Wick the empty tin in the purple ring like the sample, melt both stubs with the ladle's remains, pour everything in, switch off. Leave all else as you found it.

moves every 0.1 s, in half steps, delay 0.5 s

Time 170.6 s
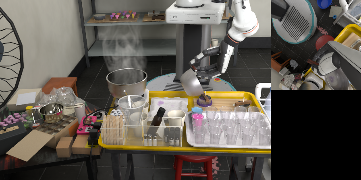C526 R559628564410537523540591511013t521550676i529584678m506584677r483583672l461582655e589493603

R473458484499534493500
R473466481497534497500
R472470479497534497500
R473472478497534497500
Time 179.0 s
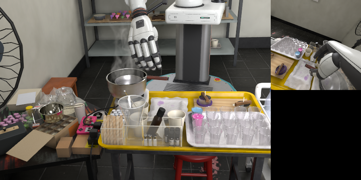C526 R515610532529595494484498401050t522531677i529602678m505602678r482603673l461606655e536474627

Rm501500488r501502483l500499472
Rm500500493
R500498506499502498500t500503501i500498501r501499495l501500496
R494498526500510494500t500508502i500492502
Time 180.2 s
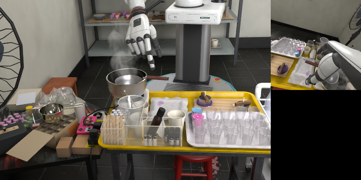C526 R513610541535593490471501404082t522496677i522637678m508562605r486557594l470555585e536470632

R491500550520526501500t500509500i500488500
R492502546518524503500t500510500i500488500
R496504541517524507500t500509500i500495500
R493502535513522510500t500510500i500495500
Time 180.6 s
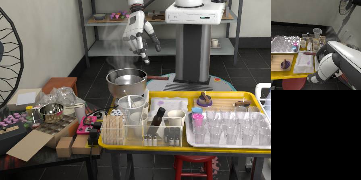C526 R511610556542590493452516414063t521508677i521622678m508562605r486557594l470555585e537465639

R492498531509522511500t500501499i500495499l500500499
R489502530506520510500t501513498i502482497m500500497r500501497l500500497
R488506529505518512500t500503500i500499500m500500501r500501500l501500500
R488508526500518513500t501511499i501492499m500500499r500500499l501500499
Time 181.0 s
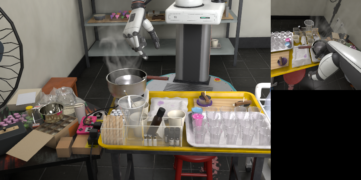C526 R510610567543590497436528428043t521520677i521607678m508562605r486557594l470555585e541461644

R490506522498518513500t500497501i499509502m500500502r500500502l500500501
R490506519496514511500i499505501
R490504513494510508500l500500501
R488504510492510507500
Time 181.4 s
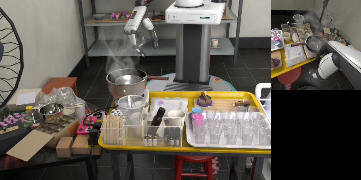C526 R508610574537593496423528442030t521528676i522599677m509562604r486557593l470555584e546458647

R483508514488512505500
R480510517483512504500
R485508513481512503500
R489506509480512499500
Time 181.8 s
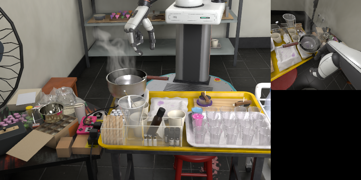C526 R505611579528596491414521453027t522533676i522600678m509561605r486557594l470555584e548457649

R482510510479514494500
R472514514477514491500
R471514515475516487500
R473514515476516481500
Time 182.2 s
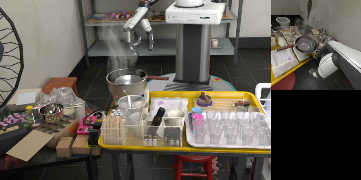C526 R501613581523596481410513458029t522531677i522602678m509562605r486557594l470555585e547457649

R472516516476516478500
R467518520476518476500
R462520520481522474500
R459520520485524476500
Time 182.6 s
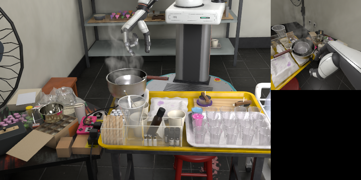C526 R497615582524590464407510465029t522531677i522602678m509562605r486557594l470555585e540460648

R459520520489526478500
R460522518493530480500
R461522516496530483500
R463522516497530484500
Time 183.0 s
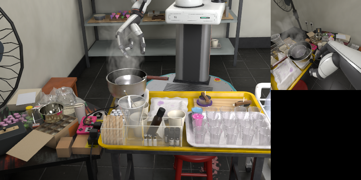C526 R491618584532578446406520474029t522531677i522602678m509562605r486557594l470555585e528466649

R468528506498528486500
R481540493500524487500
R493554477501514492500
R504562465502506496500
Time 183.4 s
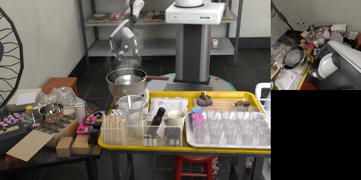C526 R483622588533566433407535489029t522531677i522602678m509562605r486557594l470555585e518472650

R510562460
R512552465
R509528479
R505508493
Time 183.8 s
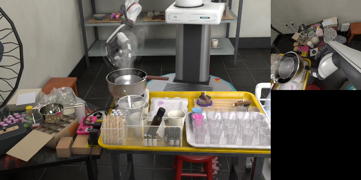C526 R476629588526561425411546507029t522531677i522602678m509562605r486557594l470555585e513477648

R500498500500502500500
hold
hold
R508508488t500505500i500496500
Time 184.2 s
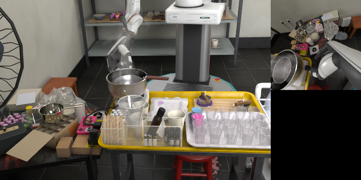C526 R477642580526561425413548509029t522531677i522602678m509562605r486557594l470555585e508488639

R514518477t500507500i500494500
R515524471i500494500
R515522471t499501500i499498500
R513520475t500509498i500490498m500500499r500500498l500500499
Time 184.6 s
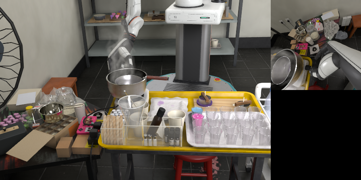C526 R477643579525561425413548510029t522531677i522602678m509562605r486557594l470555585e508490637

R510516481t499501500i499497500m500501500r499500500l501500500
R507514481t501507499i501491498m500500499r500500499l500500499
R507514481t500498501i500502501m500500501r500500501l500500501
R508514482i500502500m500500501
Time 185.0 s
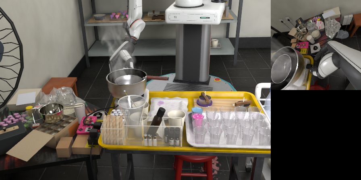C526 R479647575525561425413548510021t522537677i522597679m509561605r486557594l470555585e508493633

R507512483
R505508490i499503500
Rt500499500
Ri498507502
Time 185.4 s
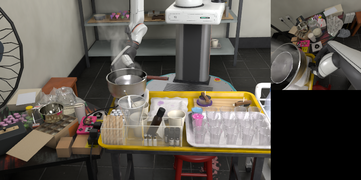C526 R481651570525561425413548510015t521541676i522592678m509562605r486557593l470555584e509497628

hold
Ri497509502
Ri497510502
Rt500502500i498507502
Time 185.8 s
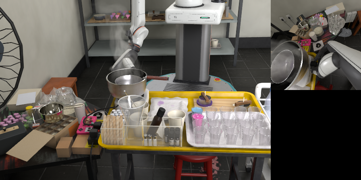C526 R482653567525561424413548510014t521540677i523589677m509562605r486557594l469555585e510499625

Rt500506500i499500501
Ri500499501
Rt500505500i500498501
Rt500502499i500501500
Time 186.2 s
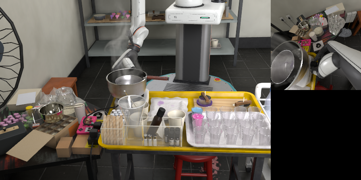C526 R482653567525561424413547510015t521539677i522589677m509562605r486557594l469555585e510499625

Rt501511497i501493498m500500497r500500497l501500497
Rt501519494i502486495m500499495r500500496l501501496
Rt501523493i502482494r500500496
Rm500500495r500500496l501501496
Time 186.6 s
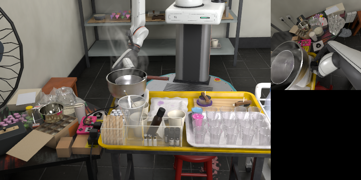C526 R482653567525561424413547510010t521543677i522587678m509562605r486557594l469555585e510499625

Rt501523493i503482494m500500495r500500496
Rr500500496l501501497
Rm500500496r500501496l500501497
Rm500500496r500501496l500501497
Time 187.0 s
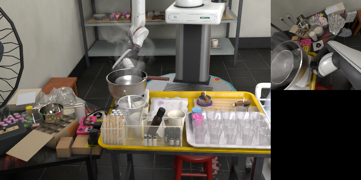C526 R482653567525561424413548510008t522544676i523585677m509562603r486557592l470556583e510500625

hold
R504500502502500509500m500500496r499501496l500501497
R506498500504500523500
R508498501503500531500m500501497r499501497l500501497
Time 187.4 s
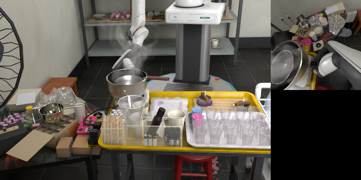C526 R482653567525561425413548510007t522545676i523585677m509561597r486557587l470557578e510500625

R508498501503500531500
R508500501503500531500m500502498r500502499
R510500502503500534500
R510500502503500534500
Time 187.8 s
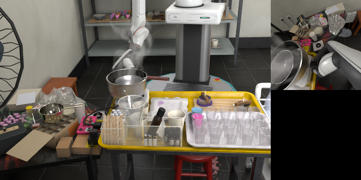C526 R482653567524562425412546510007t522545676i523585677m509562593r486558583l470558575e511499625

R508502501503502531500
R508502501503502531500
R508502501502500533500
R508504501502500533500
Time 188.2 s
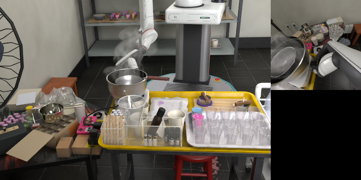C526 R483653566509568427404525510008t523545676i523585677m509563590r486559580l469559572e515502618

R507504502502502533500
R507504502502502533500
R507504502502500533500
R507504502503500531500
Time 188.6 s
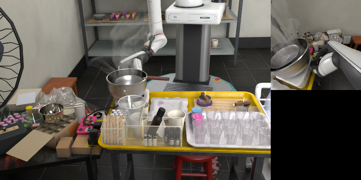C526 R484653566493570429401501511008t523545676i523585677m509564589r486560580l469559572e521508610

R507504502503502531500t499521494i503480493r499501499
R504504502501502523500
R501504502499500511500
Rt497518494i503478492
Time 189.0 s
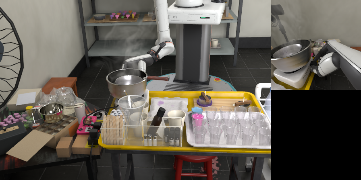C526 R484653566476568430403476511008t523545676i523585677m509564589r486560580l469559572e527518603

hold
R500498500
hold
hold
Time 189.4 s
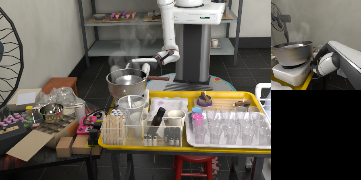C526 R485653566463563432410457510007t525547676i523587678m509564589r485561579l469559572e532528598

hold
hold
hold
hold
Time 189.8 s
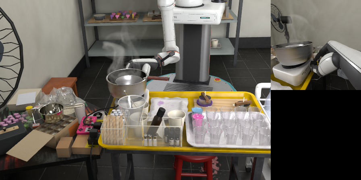C526 R485653566462562432411456510007t524547676i523587678m509564589r485561579l469559572e532528598

hold
Rt496518494
Rt497511497i501487496r501500500l499500500
Rt500502499i500498499
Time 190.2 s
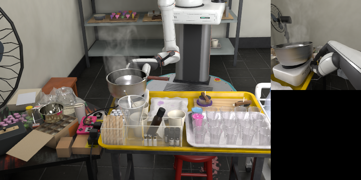C526 R485653566462562432411456510007t524547676i523587678m509564589r485561579l469559572e533528598

Rt500499500i500501500
Rt500498500i500501500
Rt500498500i500501500
R500498500t500498500i500502500r499500500l501500500
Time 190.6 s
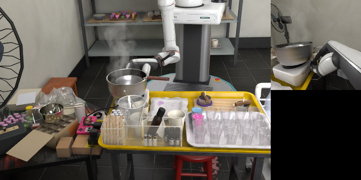C526 R485653566462562432411456510007t524547676i523587678m509564589r485561579l469559572e533528598

Rt500498500i500502500
Rt500498500
hold
hold
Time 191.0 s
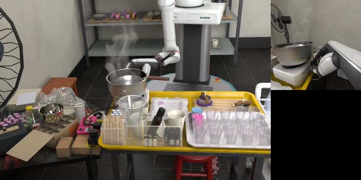C526 R485653566462562432411456510009t524546676i523589678m509564589r486561579l468559572e533528598

R505488512t499498500i500501500
R508476522t498490500i499507500m500498507r500499502l500500504
R508468528t498486501i499513500m500499506r500497509l501497507
R509464529i499512500m499501510r500498507l502496507
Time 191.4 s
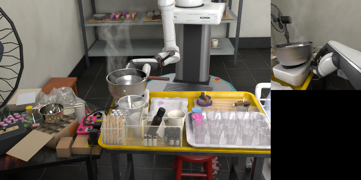C526 R485653566462562432411456510012t524544676i523591678m509564589r486561579l468559572e533528598

R508460530t499493500m499500509l502498506
R503454534499500498500m500500508r500500503l501501504
R496448541m500500503r500500503l500501504
R494444545499500496500m500500503r500500503
